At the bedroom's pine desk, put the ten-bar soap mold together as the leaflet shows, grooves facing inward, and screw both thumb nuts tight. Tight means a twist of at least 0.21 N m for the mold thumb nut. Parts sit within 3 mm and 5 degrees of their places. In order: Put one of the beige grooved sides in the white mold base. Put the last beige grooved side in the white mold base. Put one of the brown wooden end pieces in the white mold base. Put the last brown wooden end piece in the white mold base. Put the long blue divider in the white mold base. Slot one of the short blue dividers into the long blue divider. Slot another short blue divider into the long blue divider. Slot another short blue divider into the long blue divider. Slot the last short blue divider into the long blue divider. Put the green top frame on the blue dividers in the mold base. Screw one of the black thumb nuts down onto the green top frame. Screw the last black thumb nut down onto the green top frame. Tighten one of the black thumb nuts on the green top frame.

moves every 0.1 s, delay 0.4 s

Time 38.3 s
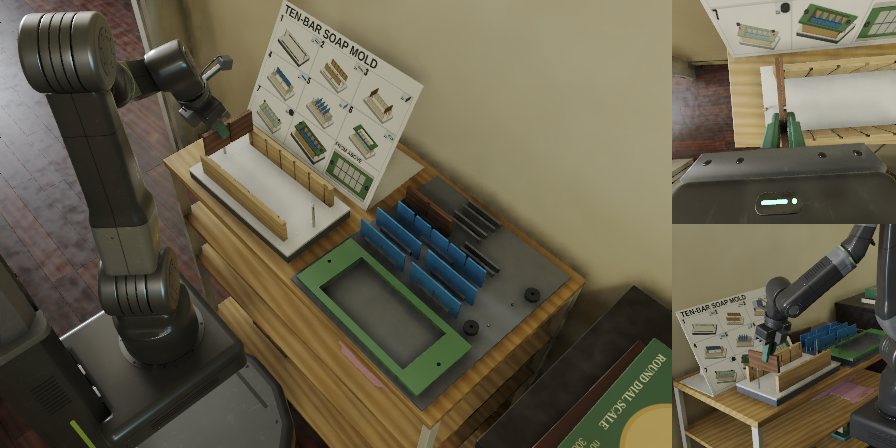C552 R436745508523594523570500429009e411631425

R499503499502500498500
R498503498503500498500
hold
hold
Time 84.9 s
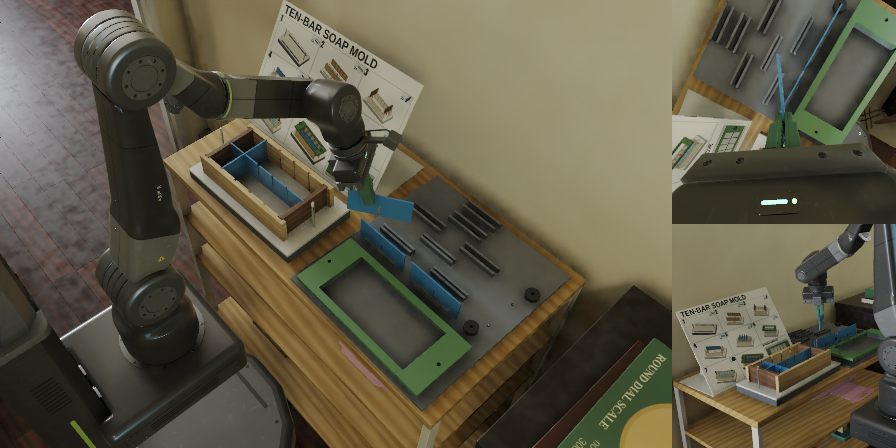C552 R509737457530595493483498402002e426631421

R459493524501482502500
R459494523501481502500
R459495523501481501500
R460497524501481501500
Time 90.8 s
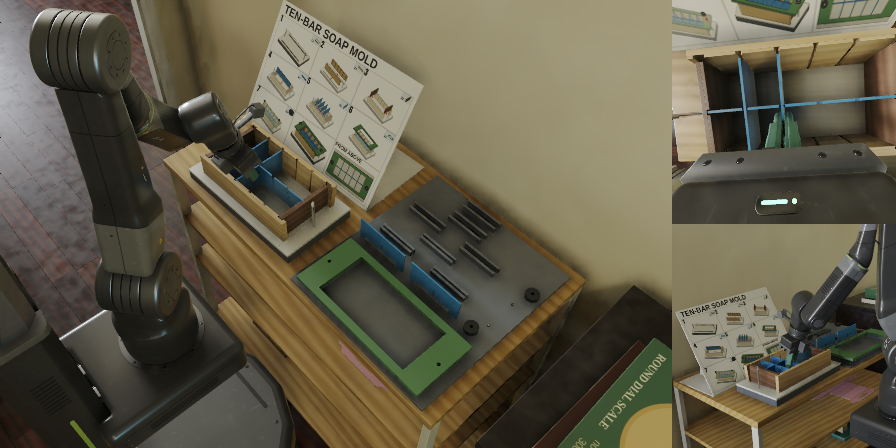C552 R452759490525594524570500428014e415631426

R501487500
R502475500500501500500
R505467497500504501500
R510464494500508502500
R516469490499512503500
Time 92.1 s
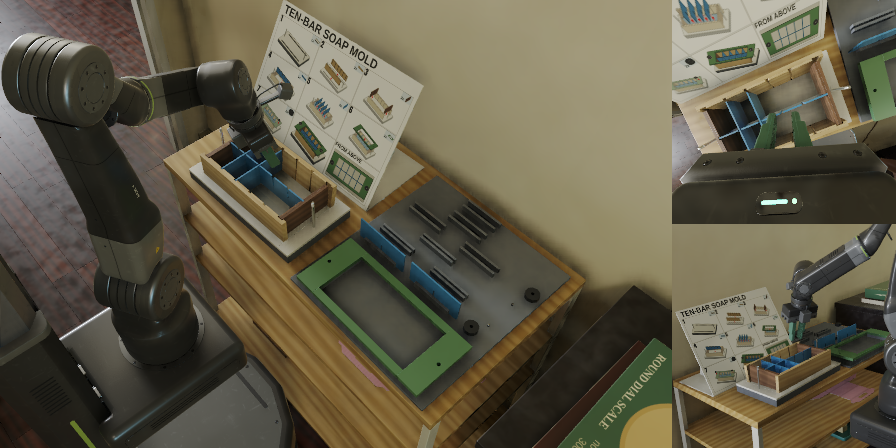C552 R467739481526596513537503407021e413629410

R527505484499519499500
R527506485499518499500
R526506485499518499500
R526506485499518499500
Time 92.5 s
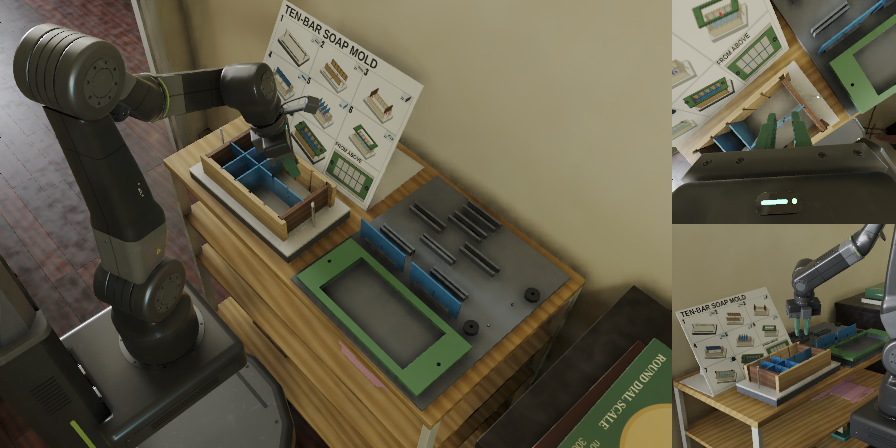C552 R479740475528596504510502400021e416629415

R526507485499519499500
R526507484499519499500
R526507484499518499500
R526507485499518499500
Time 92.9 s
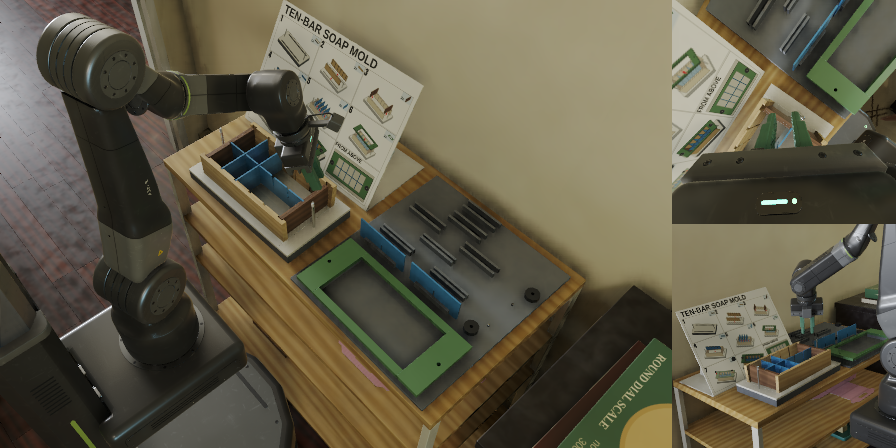C552 R491743468529596495482501402021e421630421

R525507485499518499500
R525508484499518499500
R525509484500518498500
R523511486499517498500
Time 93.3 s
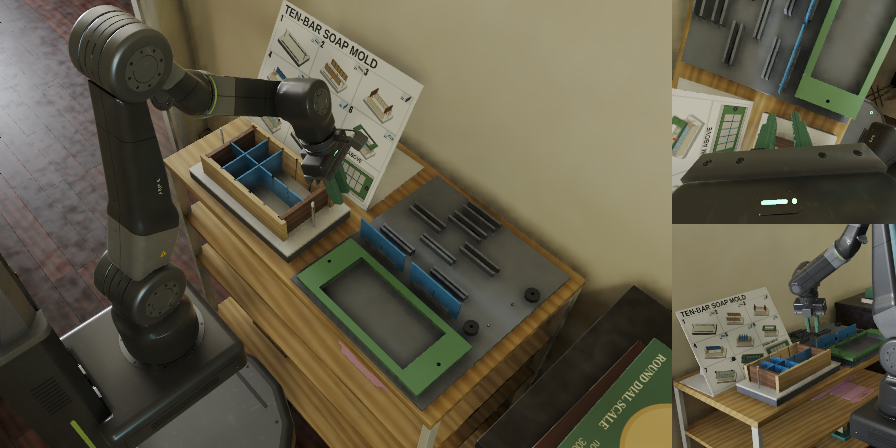C552 R503746461527595486455500411021e430632427

R519512488499514499500
R513515492500510500500
R508516495500506499500
R503510497500503499500
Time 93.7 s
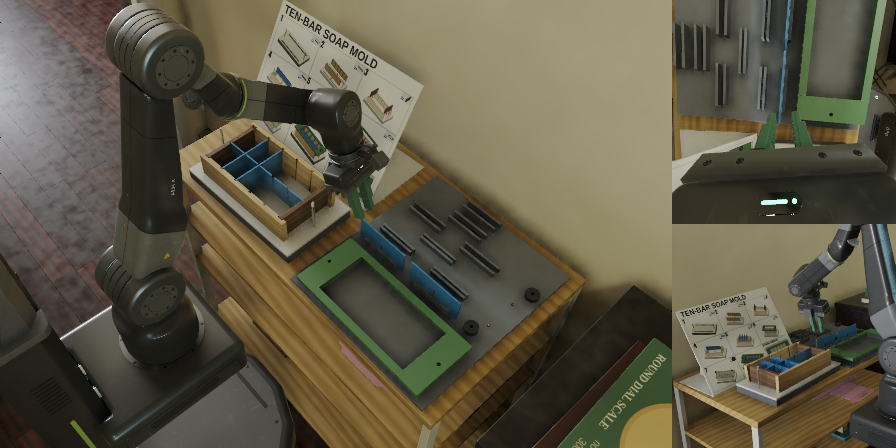C552 R514750455523595478432500426021e439636432

hold
hold
hold
hold
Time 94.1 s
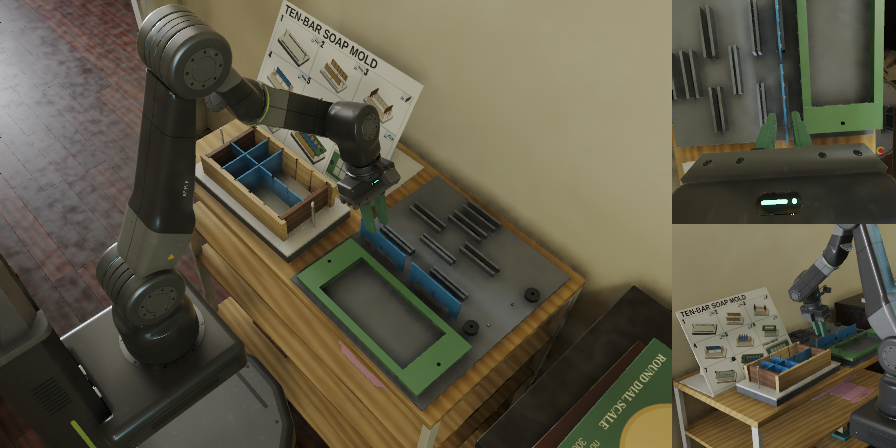C552 R518757452521595476425500434021e446638436

hold
R499499500
R498499500
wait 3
R499509500
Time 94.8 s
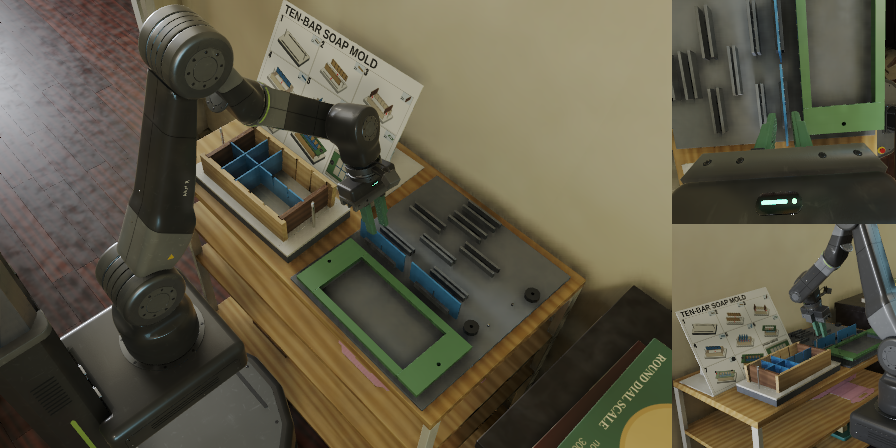C552 R518756452521595476425500434021e445638436

R498518500
R499519500499500500500
R499515500
R499508500
hold
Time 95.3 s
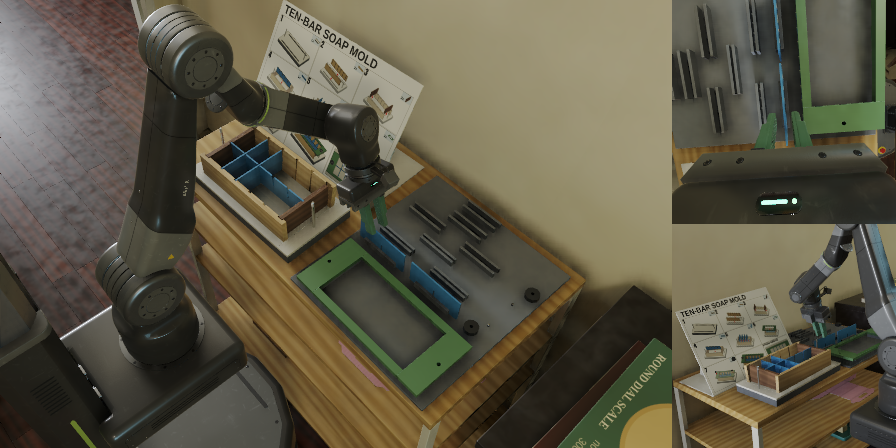C552 R517758452521595476425500434021e446639436

hold
R500499500501500500479
hold
R499499499500500500500
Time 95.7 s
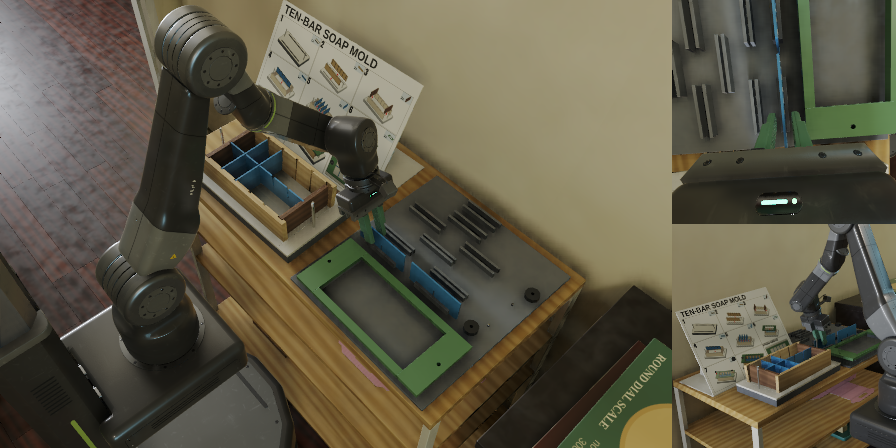C552 R517765453521594475425499434021e450641440

hold
hold
R500500500
hold
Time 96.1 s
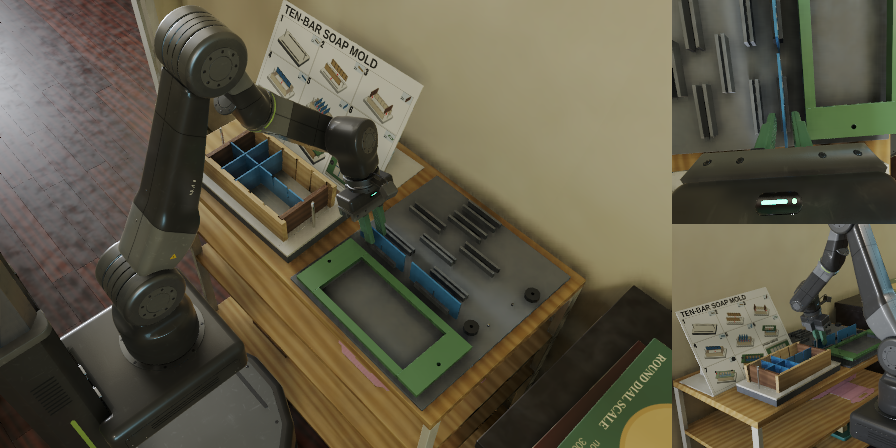C552 R517765453521595476425500434021e450641439

hold
R500487500
R499473500500499500500
R496462501500497500500
R493458503501494501500
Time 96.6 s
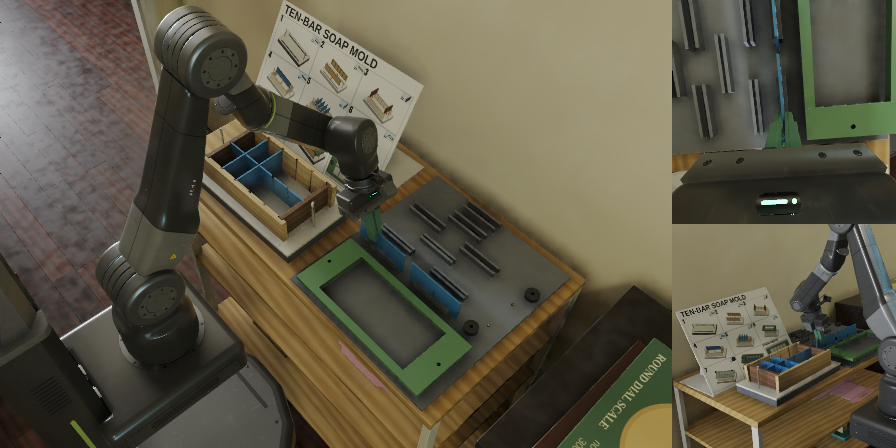C552 R517765452521595475425499434002e450641440

R488462505501489502500
R485470507500485503500
R482477509500483503500
R481483510501482503500
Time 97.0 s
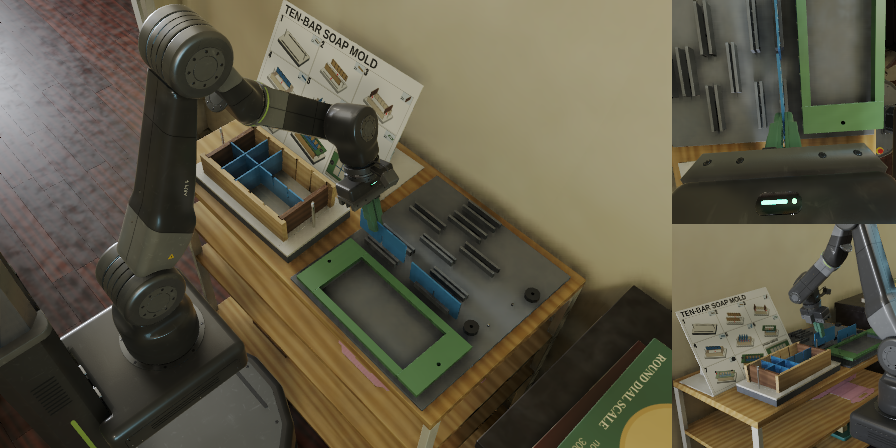C552 R516752453522595476427500432002e441636433

R479488510501481503500
R478491511501481502500
R477493512501481501500
R476495512501481501500
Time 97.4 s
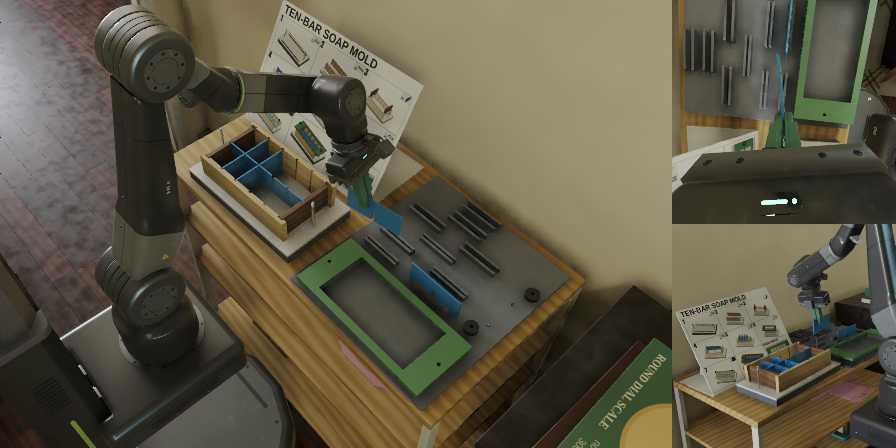C552 R510740457523596482445497417002e431632426

R476497511501481501500
R476497511501481500500
R476498512501481500500
R476499513501481500500
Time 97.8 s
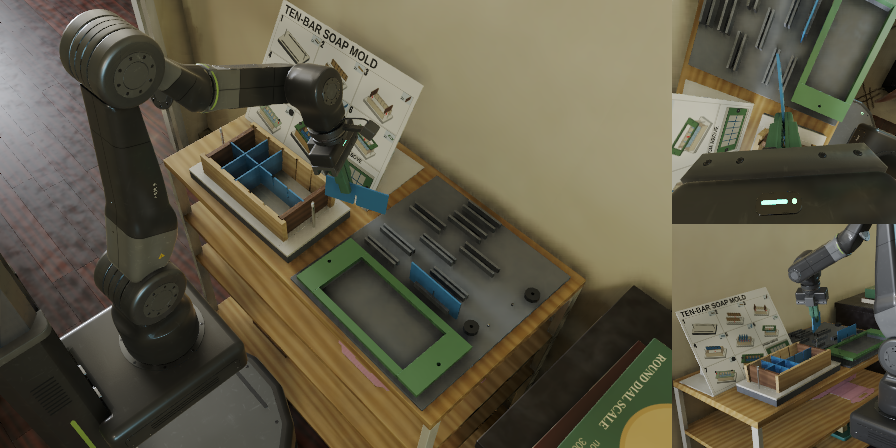C552 R500736462524596490471497404002e423630420

R475500513501481500500
R475500512501481500500
R475500512501481500500
R475501512501481500500
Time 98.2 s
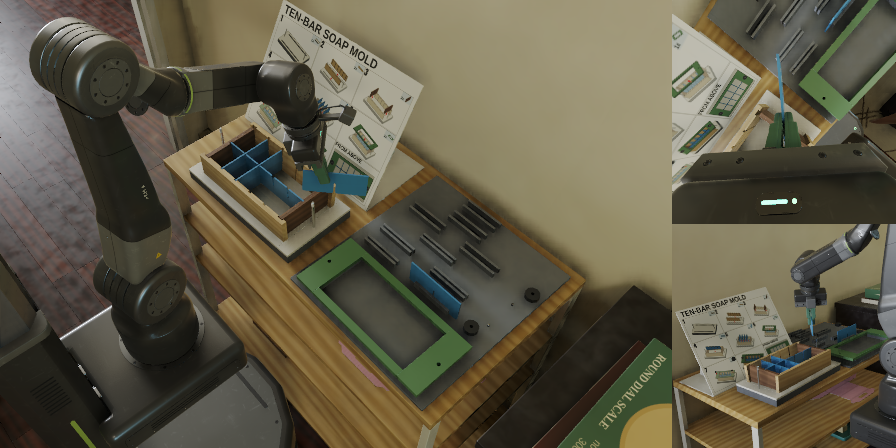C552 R489735467526597498500498400002e417629414

R474501512500481500500
R474501512500481500500
R475502513501481500500
R476504512501482500500
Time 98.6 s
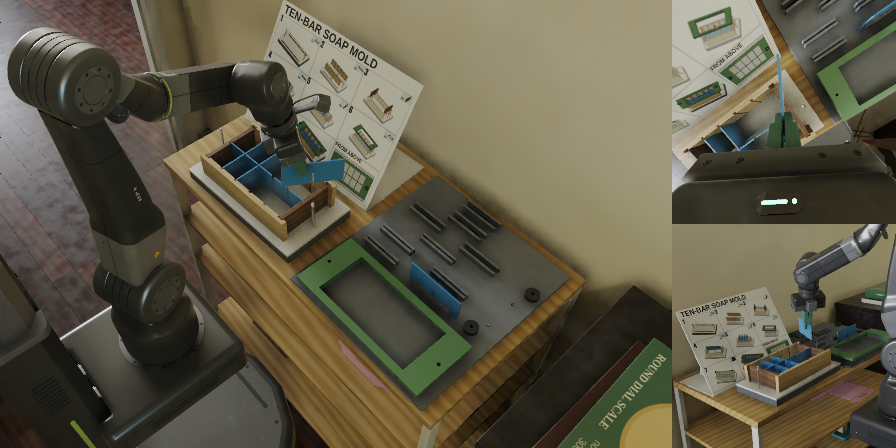C552 R478735473526596507529499404002e413629409

R479506510501484500500
R483508508501487500500
R488511506501492500500
R493513503501495500500
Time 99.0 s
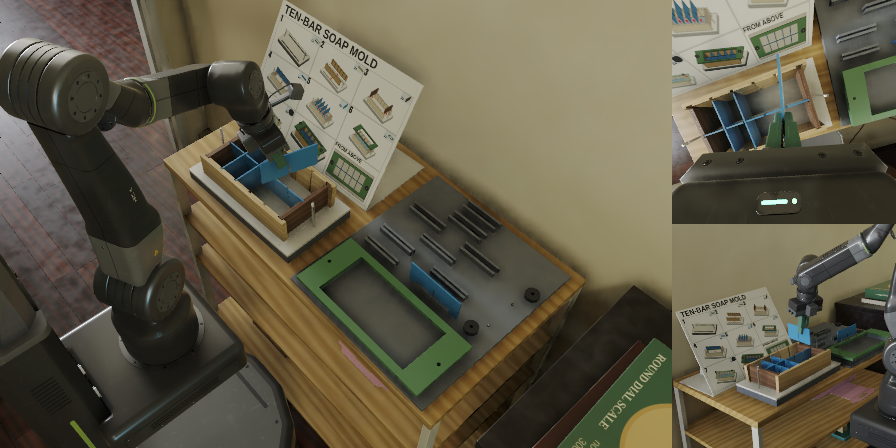C552 R467736478524596515556499417002e411629405

R497509501
hold
hold
hold
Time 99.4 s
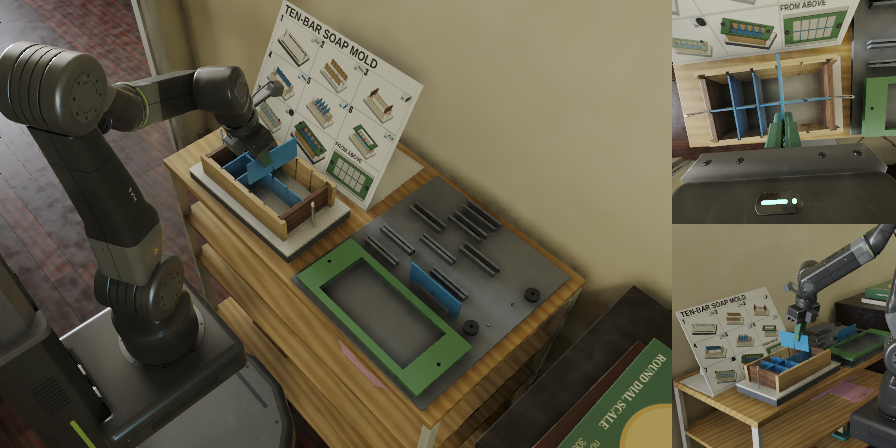C552 R460741481521596519569500427002e412629406

hold
R501500500
hold
R501500500
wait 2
R500503499499500500500
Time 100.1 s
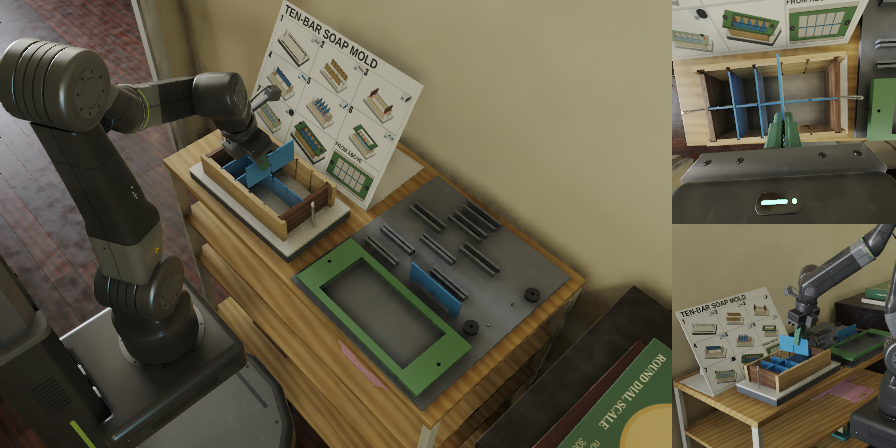C552 R460742482521596520570500428002e412629407

R501505499
R501505500
R500504500
R500503500
R501502500
